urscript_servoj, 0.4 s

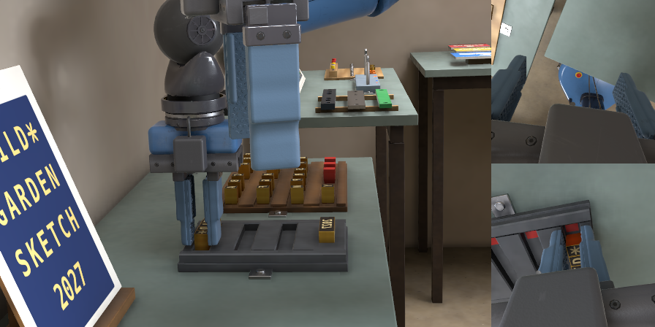R joints -15 27 53 0 -79 -60, 567 -83 857, 0 0 -100, 97 -26 0, 18. L joints 6 22 93 0 -114 -6, 550 265 1028, 0 0 -100, 0 -100 0, 94. Torso joints 815. Base. Camera 630 780 1125, -13 -97 -22, -99 14 -5
servoj([-0.2665, 0.4728, 0.9180, -0.0023, -1.3870, -1.0390]) # right
rq_move(206) # right
servoj([0.1045, 0.3757, 1.6164, -0.0001, -1.9921, -0.1045]) # left
rq_move(0) # left
set_torso([0.815])
set_base([0.000, 0.000, 0.0000])

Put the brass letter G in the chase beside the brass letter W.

servoj([-0.2659, 0.4656, 0.9409, -0.0016, -1.4020, -1.0397]) # right
rq_move(179) # right
set_base([0.000, 0.000, 0.0001])
